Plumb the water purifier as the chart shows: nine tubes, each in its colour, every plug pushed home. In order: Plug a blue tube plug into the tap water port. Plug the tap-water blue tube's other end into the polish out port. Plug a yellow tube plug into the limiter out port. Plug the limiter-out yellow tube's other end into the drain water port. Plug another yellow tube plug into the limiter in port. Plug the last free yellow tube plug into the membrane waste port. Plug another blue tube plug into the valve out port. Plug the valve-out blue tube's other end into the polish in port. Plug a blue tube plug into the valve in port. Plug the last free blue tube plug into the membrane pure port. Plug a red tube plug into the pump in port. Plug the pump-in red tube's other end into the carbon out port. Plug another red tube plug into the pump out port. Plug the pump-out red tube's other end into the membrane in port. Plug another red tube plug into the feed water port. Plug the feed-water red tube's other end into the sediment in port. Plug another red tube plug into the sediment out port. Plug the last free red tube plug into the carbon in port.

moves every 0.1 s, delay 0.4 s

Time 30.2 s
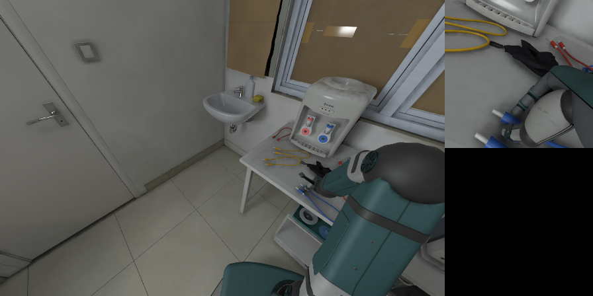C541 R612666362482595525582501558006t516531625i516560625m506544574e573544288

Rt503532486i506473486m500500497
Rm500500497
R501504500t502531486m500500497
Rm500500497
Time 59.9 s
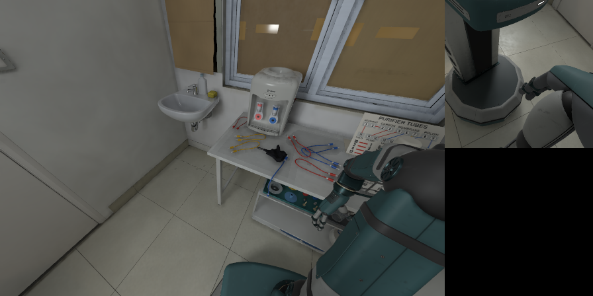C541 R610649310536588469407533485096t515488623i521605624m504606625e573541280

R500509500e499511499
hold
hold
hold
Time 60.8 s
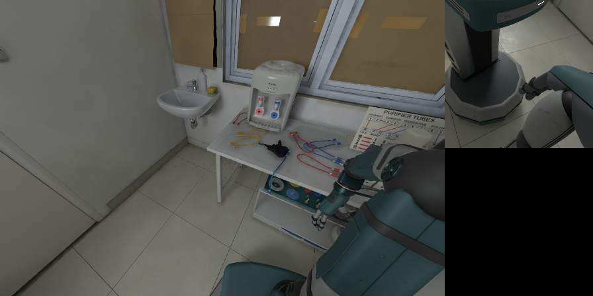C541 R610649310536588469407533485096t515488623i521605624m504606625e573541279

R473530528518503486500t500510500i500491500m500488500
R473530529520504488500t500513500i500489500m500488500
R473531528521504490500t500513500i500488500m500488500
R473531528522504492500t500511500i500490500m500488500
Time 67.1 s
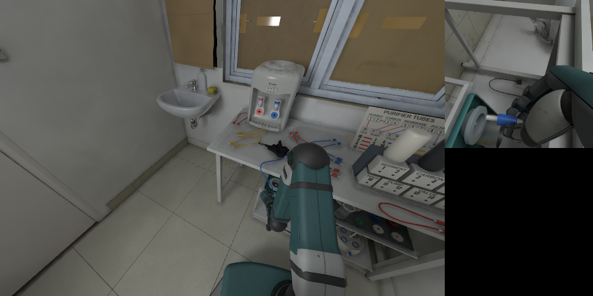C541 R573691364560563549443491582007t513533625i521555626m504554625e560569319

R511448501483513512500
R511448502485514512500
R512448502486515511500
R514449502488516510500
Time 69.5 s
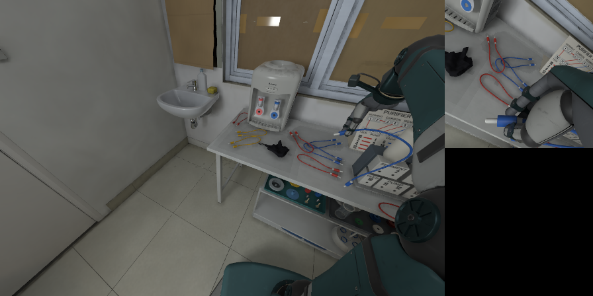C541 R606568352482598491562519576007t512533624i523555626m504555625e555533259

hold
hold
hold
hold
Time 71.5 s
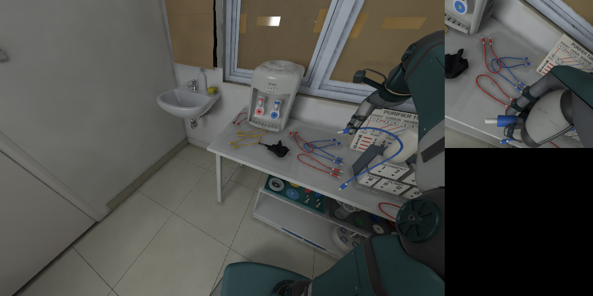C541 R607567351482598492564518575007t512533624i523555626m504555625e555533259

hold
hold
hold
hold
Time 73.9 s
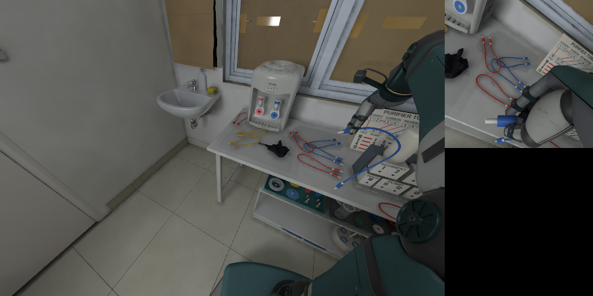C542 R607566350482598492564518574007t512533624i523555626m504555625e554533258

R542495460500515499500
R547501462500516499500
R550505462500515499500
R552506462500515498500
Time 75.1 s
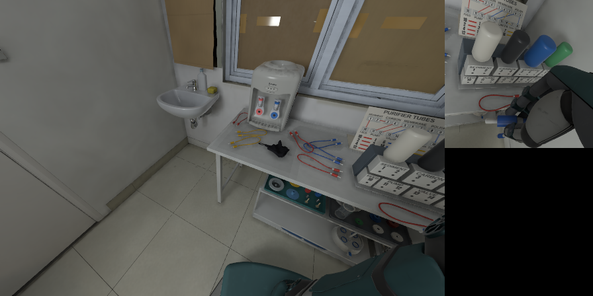C541 R650558306483599504594515530007t512533624i523555626m504555625e558533254

hold
hold
hold
hold
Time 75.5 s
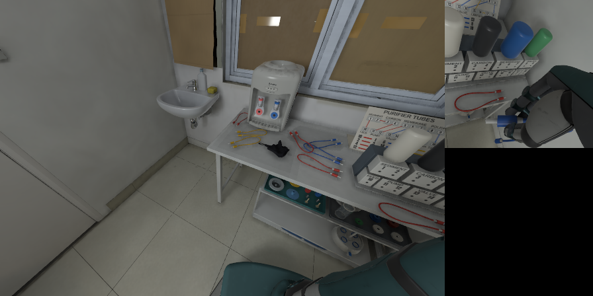C541 R663560297485599506597513520007t512533624i523555626m504555625e564534256

hold
hold
B501500499
B507500492
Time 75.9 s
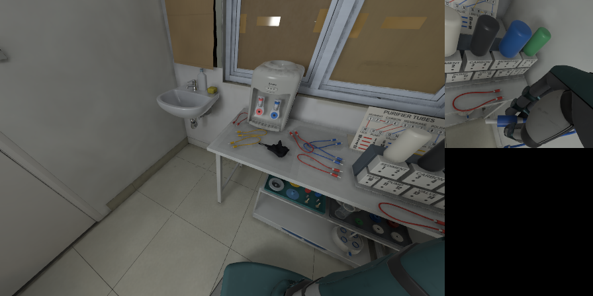C541 R663560296486599506597513520007t512533624i523555626m504555625e564534255

B518500479
R501500501 B530499464
B541498451
B550497441
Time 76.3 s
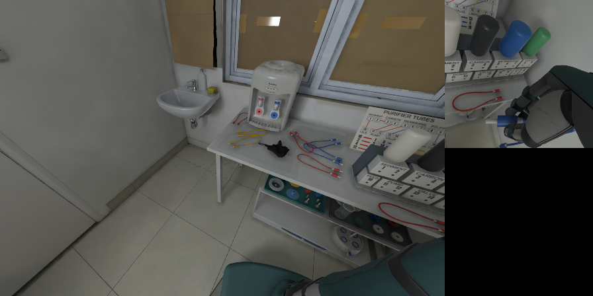C541 R663560296486599506597513520007t512533624i523555626m504555625e564534256

B557497434
R501500500 B562496429
R502500499 B564496426
B563496427
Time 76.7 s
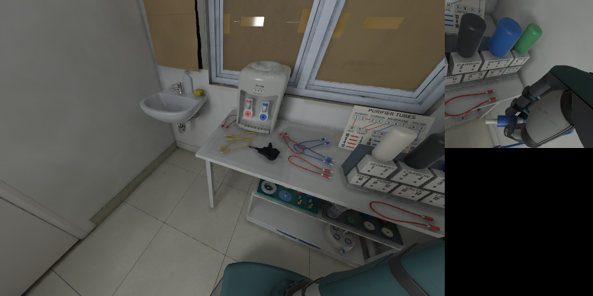C541 R663559296486599506597513520007t512533624i523555626m504555625e564534256

R501501499500500500500 B560496431
B555497436
R500500499 B547497446
B537498456
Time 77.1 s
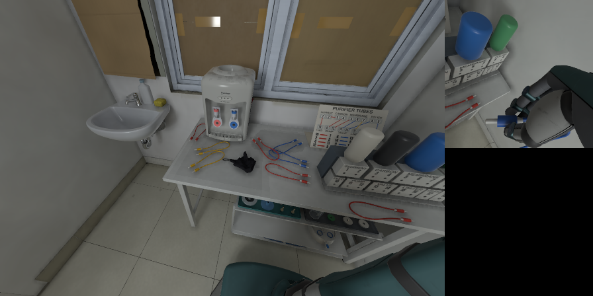C541 R664559296486599506597513519007t512533624i523555626m504555625e564534255

B526499470
R499499499 B514499485
B505499490
R499499499 B500499480
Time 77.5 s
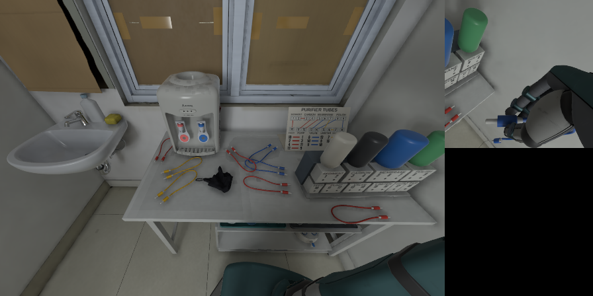C542 R664560296486599506597513519007t512533624i523555626m504555625e564534255

B499499464
R501500500 B500499455
R501500499 B500499459
B500499475
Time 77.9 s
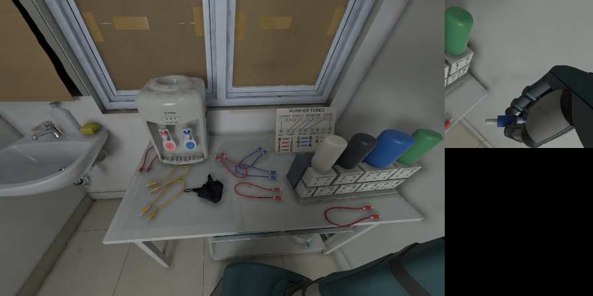C542 R663560296486599506597513520007t512533624i523555626m504555625e564534255

hold
R499500501
hold
hold
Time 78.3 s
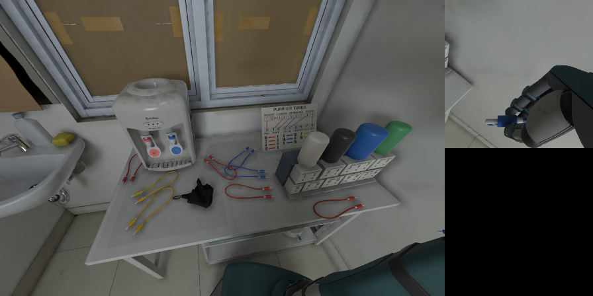C542 R663560296486599506597513519007t512533624i523555626m504555625e564534255

R500500500 B500500500
hold
hold
hold
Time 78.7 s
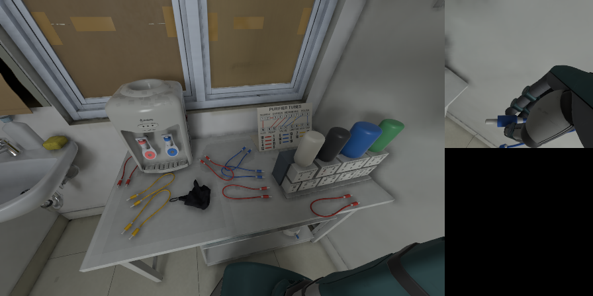C541 R663560296486599506597513520007t512533624i523555626m504555625e564534255

hold
hold
hold
hold
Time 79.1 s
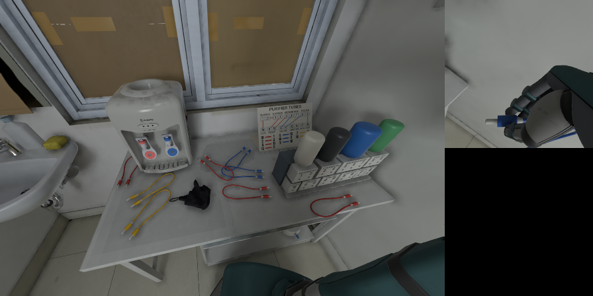C541 R663560296486599506597513520007t512533624i523555626m504555625e564534255

hold
hold
hold
hold
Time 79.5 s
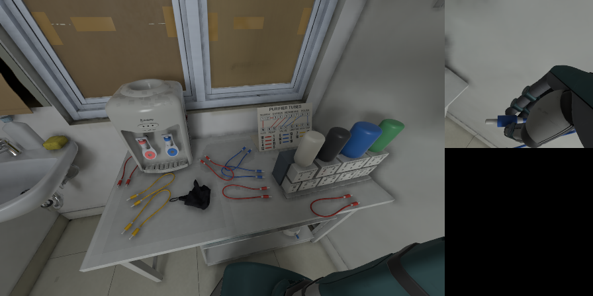C541 R663560296486599506597513520007t512533624i523555626m504555625e564534255

hold
hold
hold
hold
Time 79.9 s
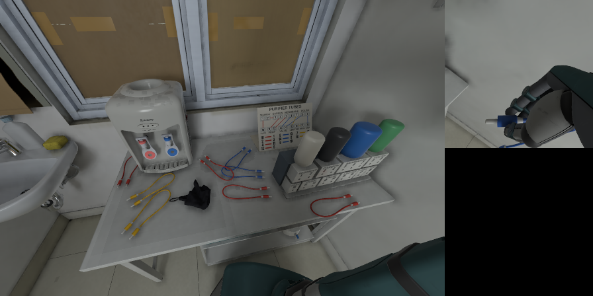C541 R663560296486599506597513520007t512533624i523555626m504555625e564534255

hold
hold
hold
hold
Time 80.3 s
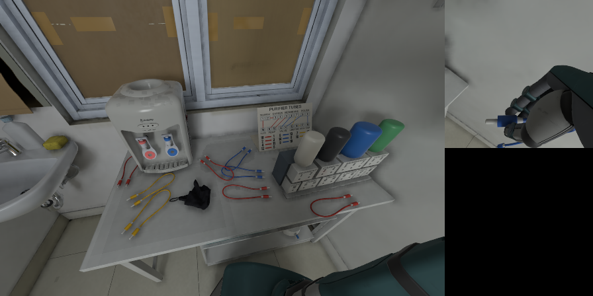C541 R663560296486599506597513520007t512533624i523555626m504555625e564534255

R507510506502502500500
R514522513504505499500
R521535521507508499500
R525541526508509499500
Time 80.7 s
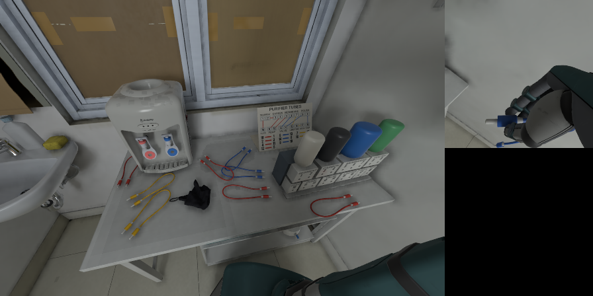C541 R663560296486599506597513520007t512533624i523555626m504555625e564534255

R527545528509510499500
R528546528510511499500
R527546528510511498500
R527547528510510498500
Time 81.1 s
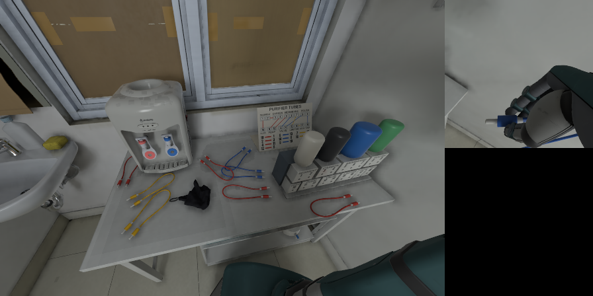C541 R669568302487598513598511514007t512533624i523555626m504555625e566534257

R526547528510509499500
R524547528509508499500
R520548528508506499500
R515549527507505500500
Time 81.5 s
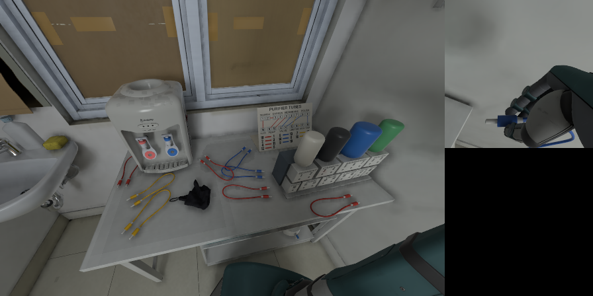C541 R681588314491596528600510500007t512533624i523555626m504555625e575537261

R509549526505502500500
R505549525503499499500
R502549525501497499500
R499547527500496500500
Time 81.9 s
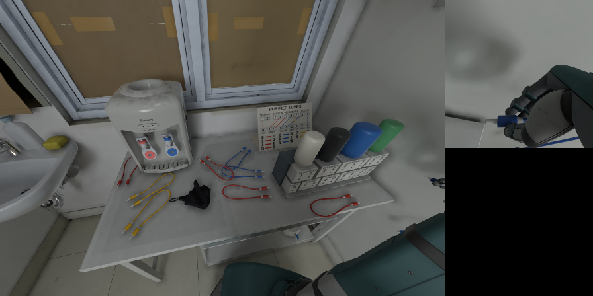C541 R690605325495592540599510491007t512533624i523555626m504555625e586542268

R498542529500496500500
R498536531501496499500
R499528529500496499500
R500520526500496500500
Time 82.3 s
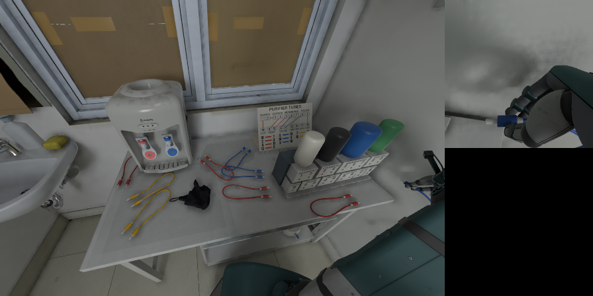C541 R694629338495589545599510491007t512533624i523555626m504555625e594549275

R500513520
R500509514500498500500
R500504507
hold
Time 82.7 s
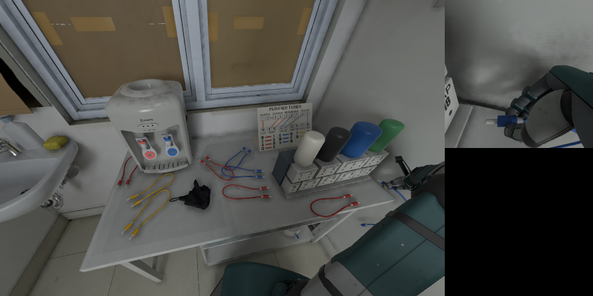C541 R693645351492589544599510497007t512533624i523555626m504555625e601558283

hold
hold
hold
hold
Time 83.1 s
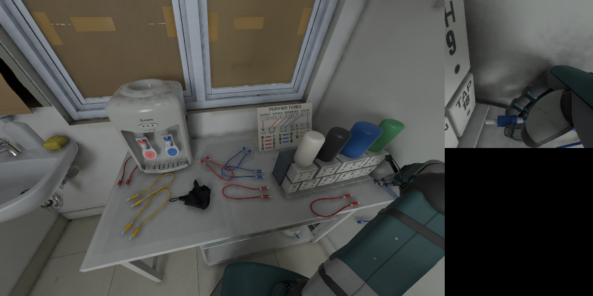C542 R693649357490589544599511500006t512533624i523555626m504555625e603562286

hold
R500500500501501499500
R499501502504503499500
R497501505507505499500
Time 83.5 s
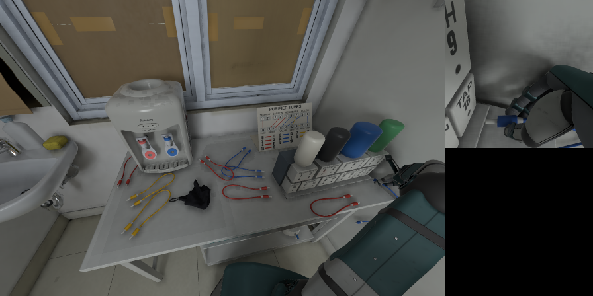C541 R693649357491589544599511500006t512533624i523555626m504555625e603562286

R497501506509506498500
R497501506509506498500
R497502506509506499500
R497502506509506499500
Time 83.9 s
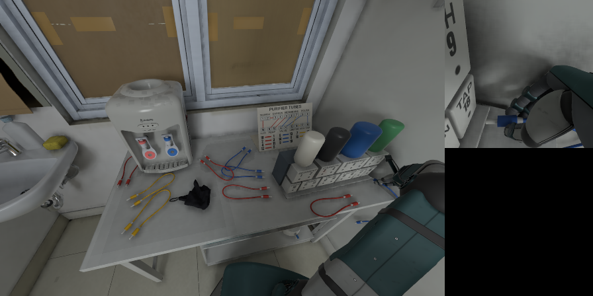C541 R693649358492588547600510498006t512533624i523555626m504555625e603562286

R497501505506503499500
R498500504
R499500504
R500500505
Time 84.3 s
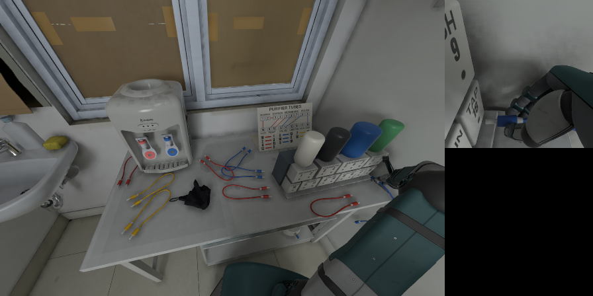C541 R692649361499581558599508491006t512533624i523555626m504555625e602561287

hold
R499500503
hold
hold
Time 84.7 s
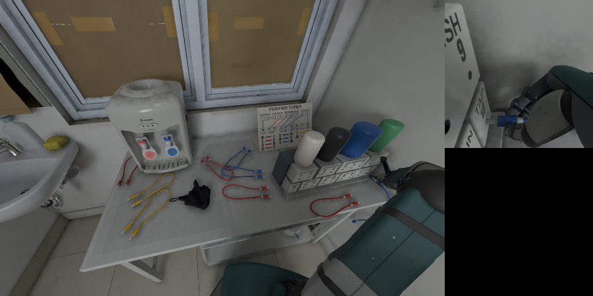C541 R691650363501578563599508489006t512534624i523555626m504555625e601561287

R499500503
hold
hold
R499500502
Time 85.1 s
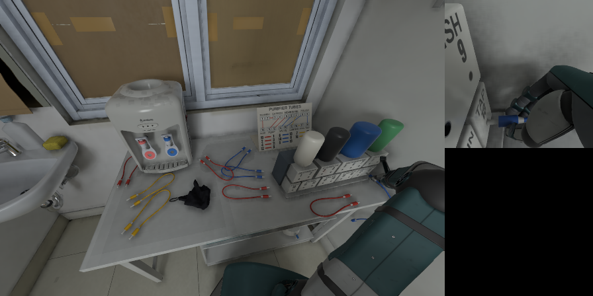C541 R691650364501578563599508489006t511534624i523555626m504555626e601561288

hold
hold
hold
hold
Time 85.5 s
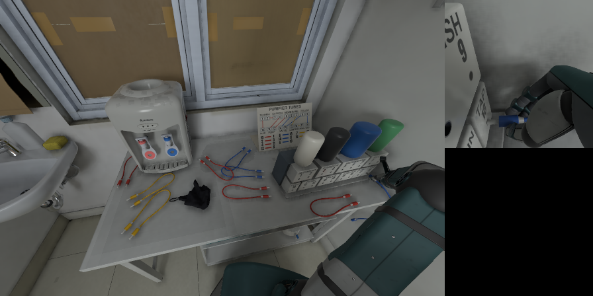C541 R691650364501578563599508489006t511534624i523555626m504556626e601561288

R499500501502500498500
R498500499504501496500
R498500497505502496500
R498499497505502496500
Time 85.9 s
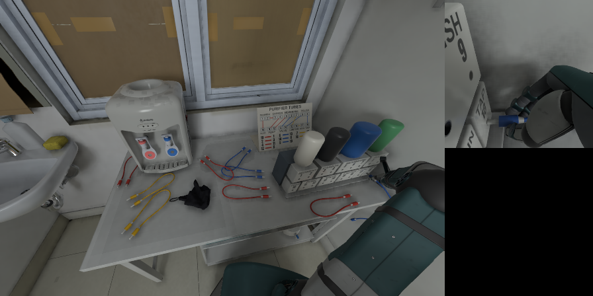C541 R691650363501578563599508489006t511534624i523555626m504556626e601561288

R499499499503501497500
R499500502
R500500504
R500499505500499500500
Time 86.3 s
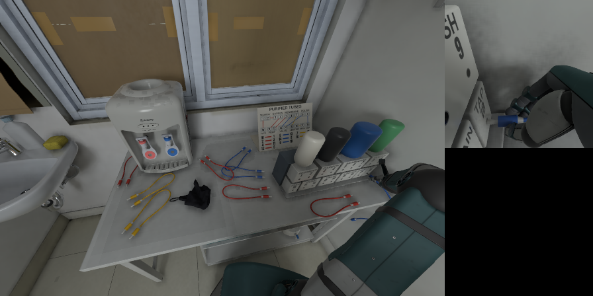C541 R691650362506574567599504487006t511534624i523555627m504555625e601560287

R499500505
hold
hold
hold
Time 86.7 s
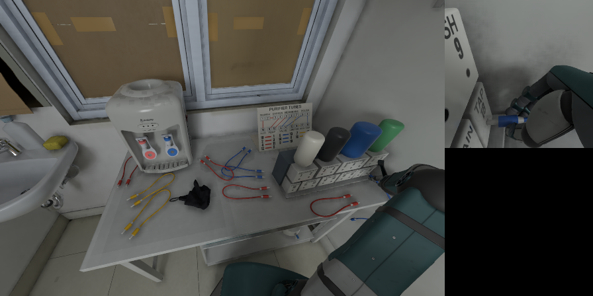C541 R691649363507573568599503487006t511534624i523555626m504555626e601560287

R501501501499501504500
R503502499497502508500
R503502501
R502502502499500502500
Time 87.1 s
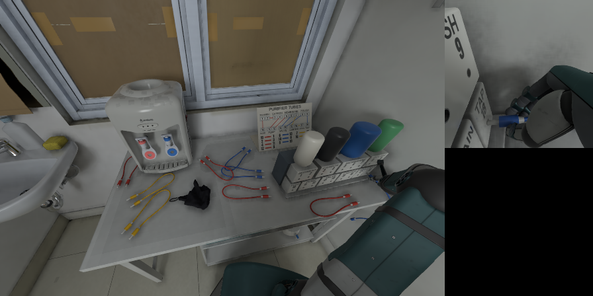C541 R691650363507573568599503487006t510535624i523555626m504556626e601560287

R500501504
R499500506
hold
hold
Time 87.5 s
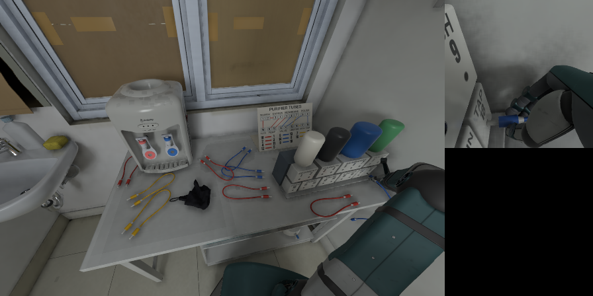C541 R691650363503575566598509485006t510534624i523555626m504556626e601561288

hold
hold
hold
hold
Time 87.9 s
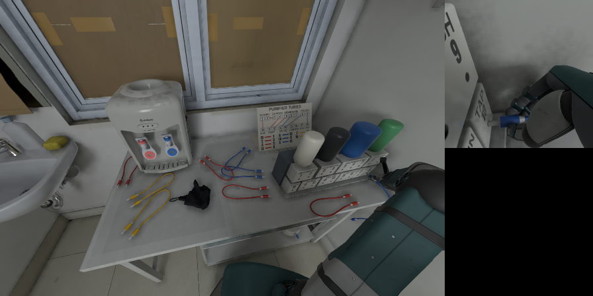C541 R691650364502575566598510485006t509535623i523555626m504557626e601562288

R498499501503500497500
R496498498506501495500
R495497497507502494500
R496497497507502494500
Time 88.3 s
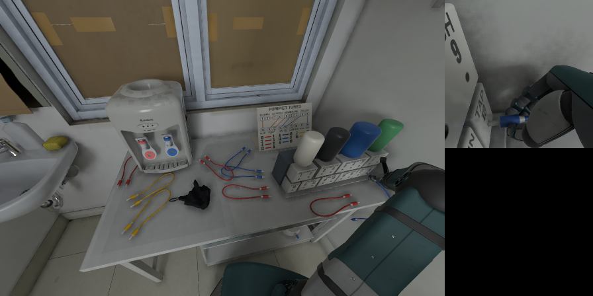C541 R691650364503575566598510485006t509535623i523555626m504557626e601562288

R497498500
R498499503
R499500505500499499500
R499499506
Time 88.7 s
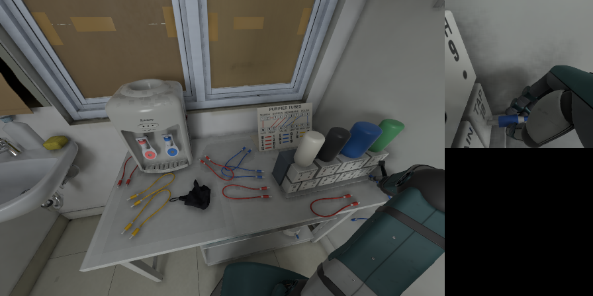C541 R690649363509569572599504484006t511535624i523555627m504556626e600560287

R499499506
hold
hold
R501501503497500504500
